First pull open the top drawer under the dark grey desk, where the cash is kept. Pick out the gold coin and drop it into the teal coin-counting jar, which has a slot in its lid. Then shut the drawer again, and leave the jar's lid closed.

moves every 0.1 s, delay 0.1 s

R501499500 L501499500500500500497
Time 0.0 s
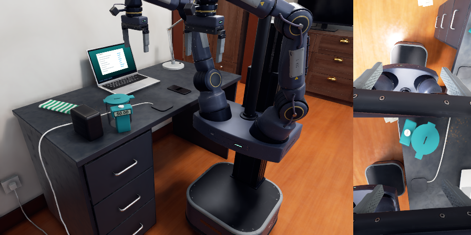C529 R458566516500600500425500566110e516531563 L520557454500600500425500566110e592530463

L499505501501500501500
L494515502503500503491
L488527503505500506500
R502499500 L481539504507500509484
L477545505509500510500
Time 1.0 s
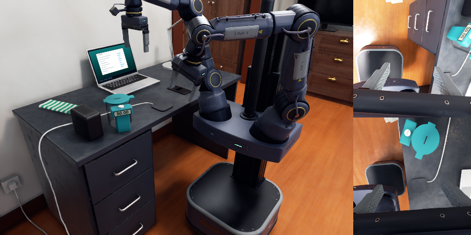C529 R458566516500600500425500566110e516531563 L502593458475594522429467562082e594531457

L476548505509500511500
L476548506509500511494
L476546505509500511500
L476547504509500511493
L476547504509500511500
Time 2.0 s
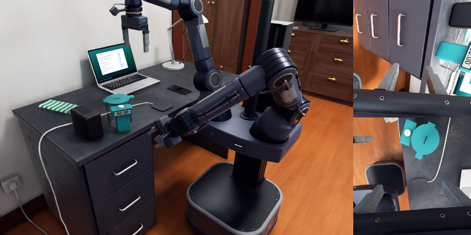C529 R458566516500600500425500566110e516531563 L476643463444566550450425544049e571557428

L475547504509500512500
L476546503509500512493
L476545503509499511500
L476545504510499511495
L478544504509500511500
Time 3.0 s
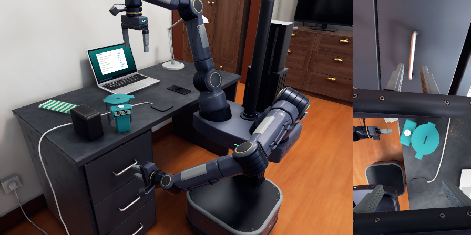C529 R457566516500600500425500566110e516531563 L453687466428527564479404518031e560629415

L500500499
hold
hold
L497500504
L490502510
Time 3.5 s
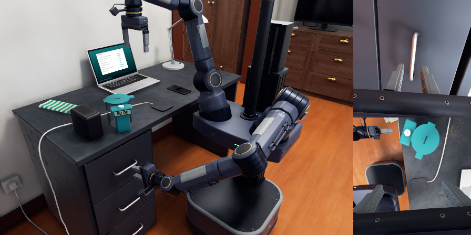C529 R458566516500600500425500566110e516531563 L452688466428525564481403517031e560631416

L485504515
L483505517
L484505516
L486504513
L492502508
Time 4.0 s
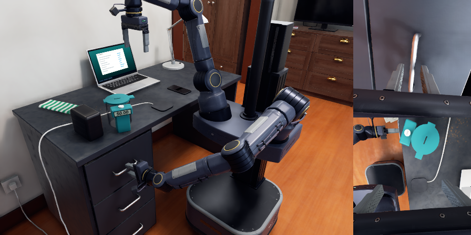C529 R457566516500600500425500566110e516531563 L444691474428525564481403517031e552634424

L497500504
hold
L501499500500499500469
hold
hold
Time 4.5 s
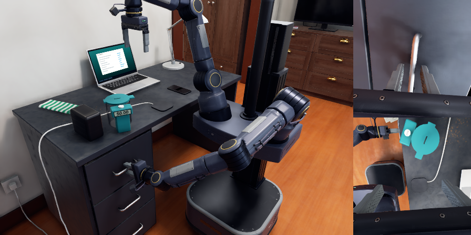C529 R458566516500600500425500566110e516531563 L442691476427526564481403517031e550635427

hold
hold
hold
hold
L506499496
R502499500500500500495 L513499489
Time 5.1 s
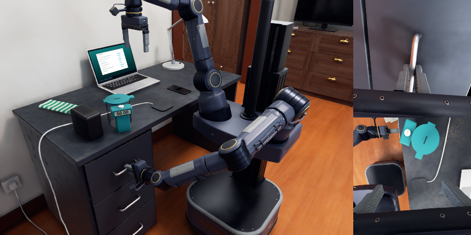C529 R458566516500600500425500566110e516531563 L442691476427525564481403517010e550635427

R504504494500499500500 L522499482
R506513485500498501487 L529499475e521492474
R508522475500497501500 L535499470500501500500e525490472
R510529468500495500490 L539499466e533492470
R512535463500494500500 L543499463e536492470
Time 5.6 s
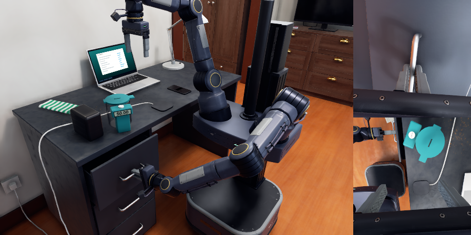C529 R459572511500600500423500564097e516531562 L453691466427526563481403517010e560632416

R512534462500495500492 L542499463
R511534463500495500500 L542499463
R512535462499494500491 L543499462
R512535463499494500500 L543499462
R512536464499494500491 L543499462
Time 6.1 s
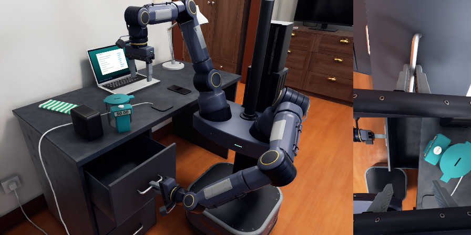C529 R465591490500600500417500556071e508532555 L475691447427526564481403517010e579628402

R511539467500494500500 L543499462
R512541470500494501491 L543499463
R512544474499494501500 L542499463
R512546478499495500492 L541499464
R511548482499495500500 L537499467
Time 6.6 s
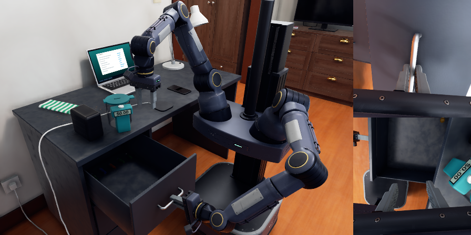C529 R470614472500600500411499546053e499536543 L497691428428526564481403517010e597623395

R510548486499494500495 L531499473
R509541491500495500500 L523499480
R507531494500497500500 L516499485
R504518497499498500500 L510499491
L506499495
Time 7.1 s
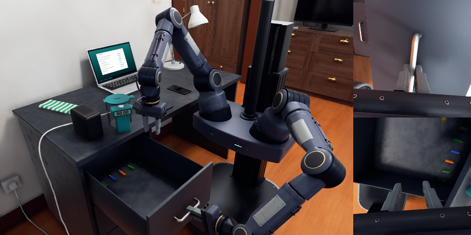C529 R475637465500600501407500538040e492541531 L511691415428525564481403517010e606621394

R501500501
hold
hold
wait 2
R501498501
hold
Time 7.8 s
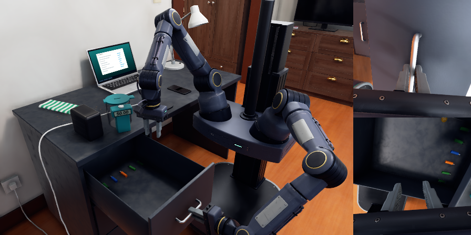C529 R476639464500600500407500537040e491541531 L512691414428525564481403517010e607621394

hold
R499501500500500501497
R494509495498502502500
R488518489495504504500
R481528484493506506500
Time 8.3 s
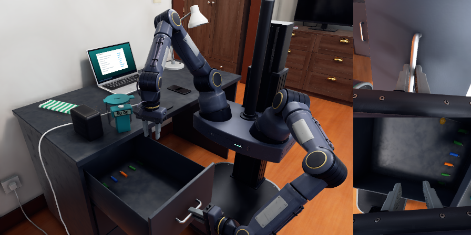C529 R474642463498600498408499539038e491542530 L512691414428525564481403517010e607621394

R477535480491508508491
R475538479489509508500
R474539478489509508495
R474539479489509508500
R475538479489509509495e497521465
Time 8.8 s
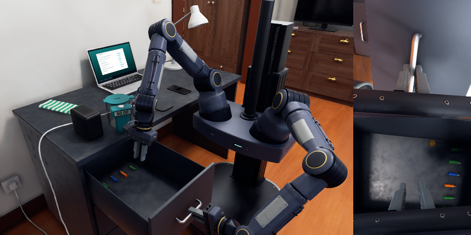C529 R461662451483597482416495553023e486549518 L512691414428526564481403517010e607620394

R474538478489509509500e503523457
R474538478490509509495
R473539479489510509500
R472540482489510508496
R470539488489510509500
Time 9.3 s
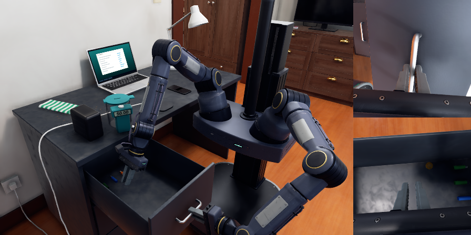C529 R446684440464588469427495568007e491562493 L512691414428526564481403517010e607620394

R468535495489510510500
R466531501488509510500
R465530508489509509493 L501499499
R471524511491507508500
R480516510494505506500
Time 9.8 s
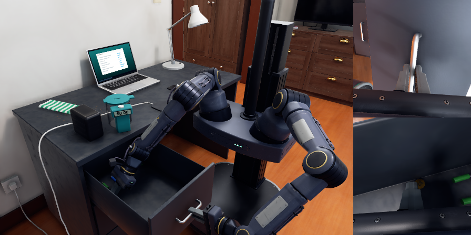C529 R429703440446575461441499580000e510596466 L512691414428526564481403517010e607620394

R490508506496503504500
hold
hold
hold
hold
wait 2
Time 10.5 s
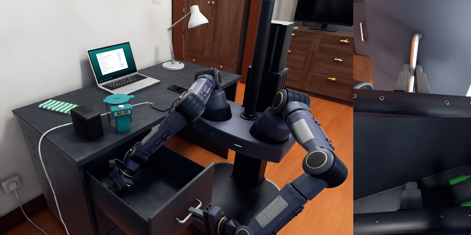C529 R425706442441570460443500582000e512607464 L512691414428526564481403517010e607620394

R499500501
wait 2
R500499501
hold
R499503500
R496510498
R494514497
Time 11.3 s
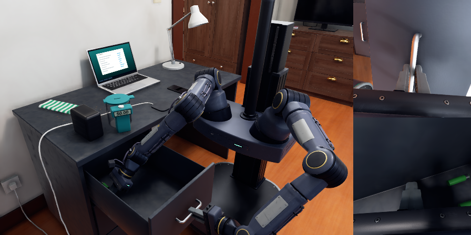C529 R425707442441570460443500583000e512608464 L512691414428526564481403517010e607620394

R495513498
R497509498
R499507500
R504504500
R510501501
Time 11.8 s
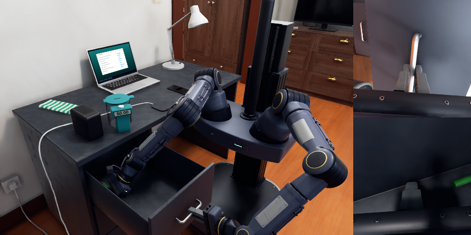C529 R422713441441570460444500583000e509614465 L512691414428526564481403517010e607620394

R516501501
R518501502
R519501501
R520501501
R521501501e519501496
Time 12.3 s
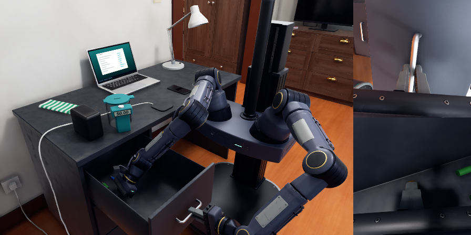C529 R430713441441570460443500582000e517614462 L512691414428526564481403517010e607620394

R522501501e520501496
R521499501e522502496
R522500502e521503497
R518498501e516496498
R508494501e506491499
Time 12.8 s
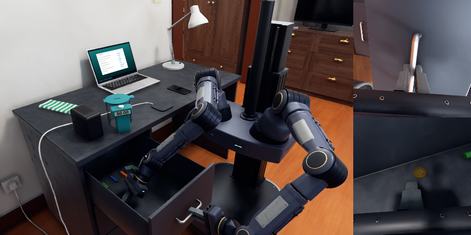C529 R441714441441570460444500583000e529615460 L512691414428526564481403517010e607620394

R502494501503500498540e494487500
R500495501506502496540e486478501 Le499500500
R500498502509503494540e476471504
R500498503513504492540
R500497503515505491533
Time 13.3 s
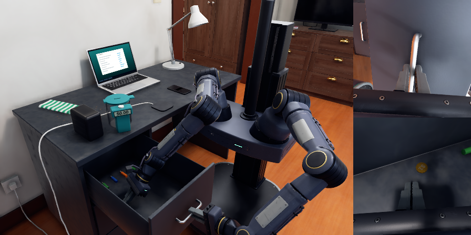C529 R444712441443575466445497584002e525606461 L512691414428526564481403517010e607620394

R499495504515505492500
R499495503515505492500
R499496503515505491500
R500496503513504490500
R501497502509504488500
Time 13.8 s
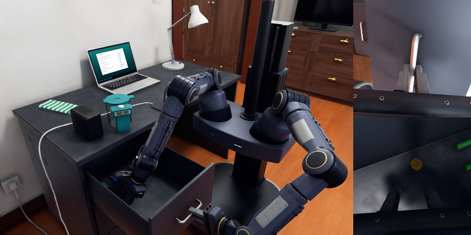C529 R443710443455589496452480585042e502591470 L512691414428525564481403517010e607620394

R502499501504503486500
R502499500500503483500
R503499499497502482500
R502499499496502482500
R502500499497502485500
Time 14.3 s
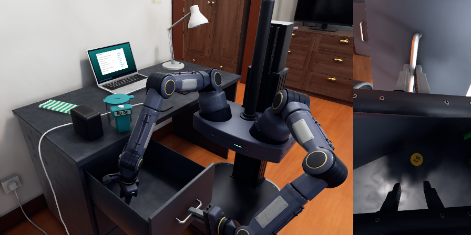C529 R444709443482598504451488586042e483592483 L512691414428526564481403517010e607620393

R501499499498502489500
R502499499498501493500
hold
hold
hold
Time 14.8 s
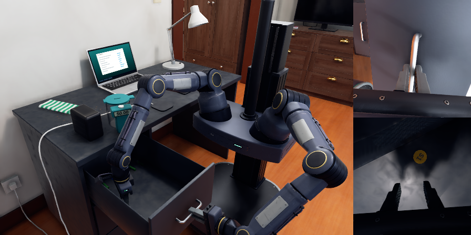C529 R444709442500600500452500588042e475596490 L512691414428526564481403517010e607620394

hold
hold
R501500501
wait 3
R495500499498499503460
R490501498496498506460
R485502498494497510460
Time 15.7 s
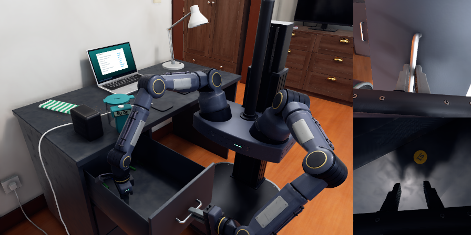C529 R444710442499600500452500588042e475596490 L512691414428526564481403517010e607620393

R481502497492496512500
R480502496491495513468
R479502496491495514500
R480501497492496513500
R482502497493496512500
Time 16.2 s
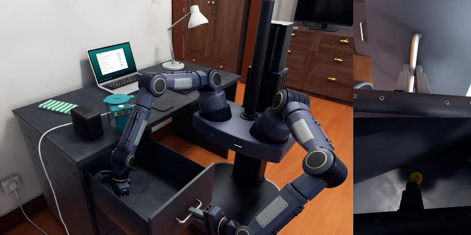C529 R434711440477596484445501583000e476594489 L512691414428526564481403517010e607620393

R487502498494496509500
R492503499496498506500
R495505500
R500507500499500501500
R506504502
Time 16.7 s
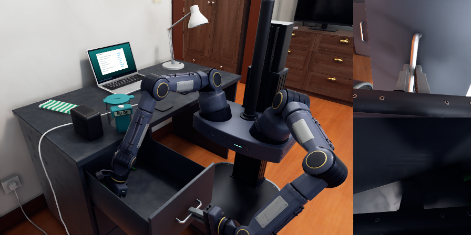C529 R427713439465590474441500580000e478596486 L512691414428526564481403517010e607620394

R514502504
R520502505
R523502506
R524502506
R523502506
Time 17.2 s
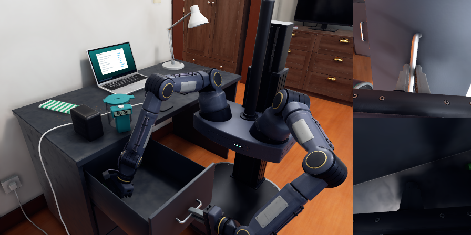C529 R434714440464590473441500580000e484593481 L512691414428526564481403517010e607620394

R514498504
R507495502501500499540
R502495501503500497540
R502496501505501494540
R501496503506501491540e471499525
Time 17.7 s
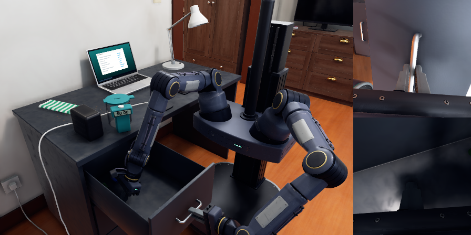C529 R441713441465590475441500580000e488590479 L512691414428526564481403517010e607620394

R502495503507501488540e468503528
R502495504509502487530e474508524
R503495503509502487500
R503496503508502488500
R503496503508501489500
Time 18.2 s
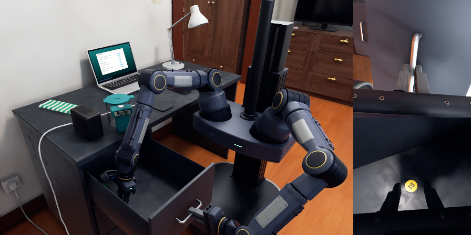C529 R442711443486598490443500582042e475592491 L512691414428526564481403517010e607620394

R503496503506501491500
R503497502504501493500
hold
hold
hold
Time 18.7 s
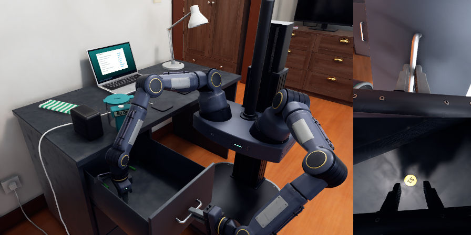C529 R443710444500600500445500583042e472597493 L512691414428526564481403517010e607620394

R503509501500500500497
R505517501
R504516501
R501509500
R500504500500500501497
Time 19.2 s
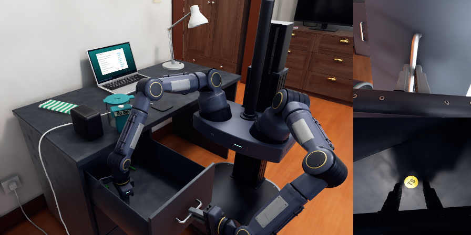C529 R444715444500600500445500583039e473601492 L512691414428526564481403517010e607620394

hold
R501501500500500500497
hold
R500501501500500500497
hold
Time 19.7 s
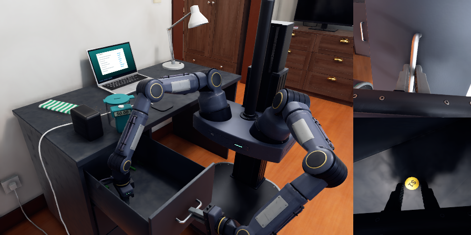C529 R444716444500600500445500583032e473601491 L512691414428526564481403517010e607620394

R500501501500500500497
hold
R500501502500500500497
hold
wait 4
R503487501500500500495
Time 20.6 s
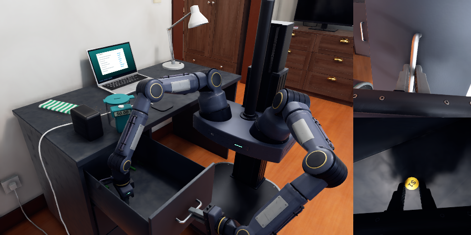C529 R444716444500600500445500583026e473601491 L512691414428526564481403517010e607620394

R505472501
R507456500
R509450502
R510446501
R510446502
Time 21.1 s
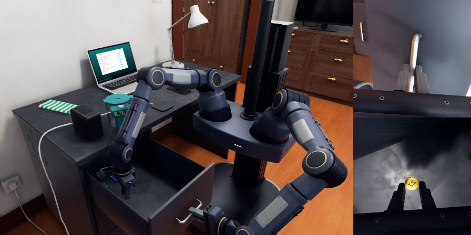C529 R447699444499600500445500583025e475586494 L512691414428526564481403517010e607620394

R508446504
R507446506501499500500
R505447509505495501500
R503447512509490502500e512475510
R501448516511488503500
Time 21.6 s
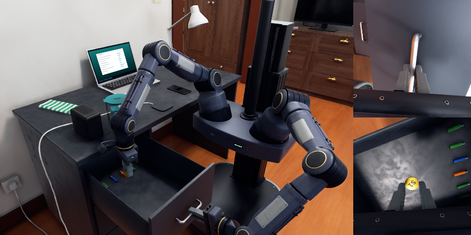C529 R451670446499600502442497581025e481565501 L512691414428526564481403517010e607620394

R499447518511488503500
R499447519511488503500
R498446520512487503500
R498447520512487504500
R498447521512487504500
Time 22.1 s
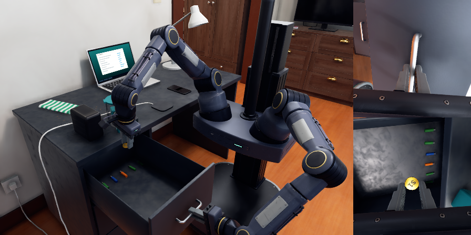C529 R451641456491597521426479564025e489552508 L512691414428526564481403517010e607620394

R496449524512487503500
R494453527513487503500
R494464526514488501500
R495475524515489498500
R495484521515491496500
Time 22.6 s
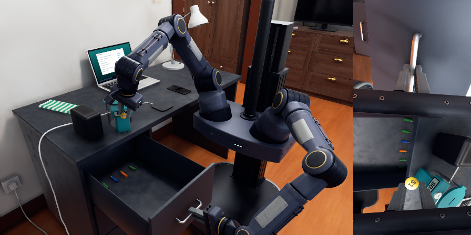C529 R449616468479590539415464538025e496544514 L512691414428526564481403517010e607620394

R495488519515492495500
R495490519516492494500
R495491520516492494500
R495491520516492494500
R494492521516492494500
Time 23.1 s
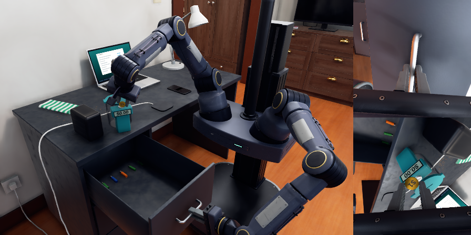C529 R446610478479579558408465515025e495545511 L512691414428526564481403517010e607620394

R494493521516492494500
R493494522516492494500
R493494522515492494500e503501495
R493494522515492494500e508499492
R494494520515492495500e510499490
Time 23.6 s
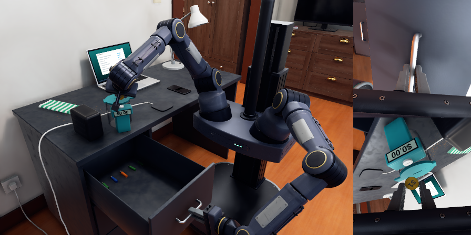C529 R442606489477562575404475491025e495547509 L512691414428526564481403517010e607620394

R493495520516491495500e510500489
R493497519516492494500e506501492
R493499519515492494500e501501496
R491503522511493496500
R490507526507495498500
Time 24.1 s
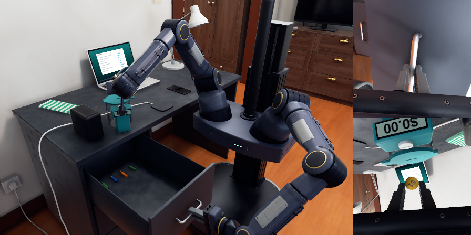C529 R439604500471541587405492471025e499546506 L512691414428526564481403517010e607620394

R490510525505496498500
R492511521504496498500
R496507512
hold
hold
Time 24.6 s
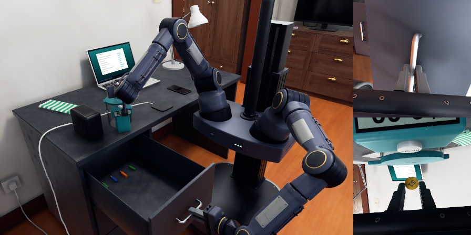C529 R433609512464531588407500462025e497545509 L512691414428526564481403517010e607620394

R498507501
R496514502500499501500
R497513502
R499509501
R500507501
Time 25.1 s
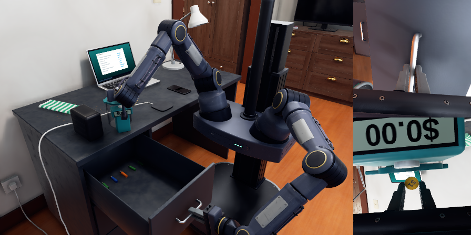C529 R432613512463531588408500461025e495547507 L512691414428526564481403517010e607620394

R501506500
R501505500
R501504500
R501502500
hold
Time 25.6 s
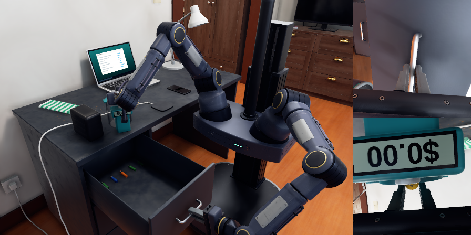C529 R432616512463531588408500461025e494549506 L512691414428526564481403517010e607620394

hold
R501500500500500499515
hold
hold
hold
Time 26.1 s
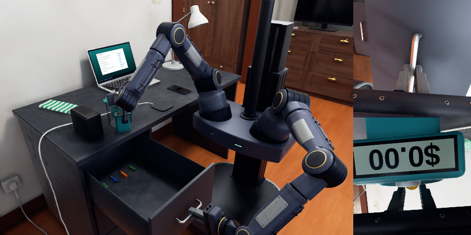C529 R432617512463531588408501461028e494549506 L512691414428526564481403517010e607620394

hold
hold
hold
hold
hold
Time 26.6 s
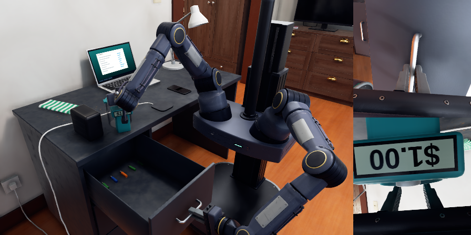C529 R432617512463531588408501461040e494549506 L512691414428526564481403517010e607620394

hold
hold
R502488496500500501514 L493499506
R505476490500500501538 L484499513
R508470482 L474499522
R511470475500500499540 L468499528
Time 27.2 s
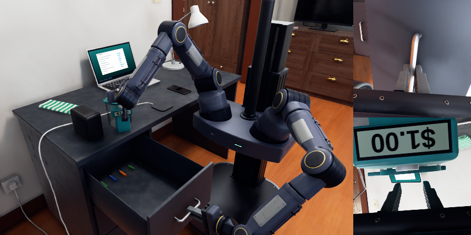C529 R433612509463531588408500461040e496547506 L510691416428526564481403517010e605621394

R514472469500500500540e518500483 L463499532
R515476467500500500540e525504473 L458499536
R512483473500500500540e522506475 L458499537
R508488481500500500527e515505481 L457499537
R504494491e508504489 L456499538
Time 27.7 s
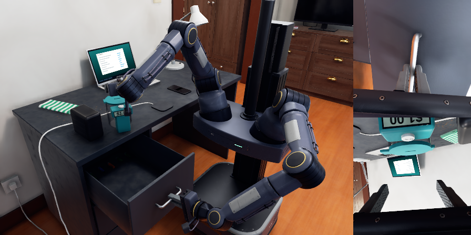C529 R440599495463531588408500461090e506547498 L493691431428526564480403517010e592624397

L457499538
L457499537
L457499537
L458499537
L458499536
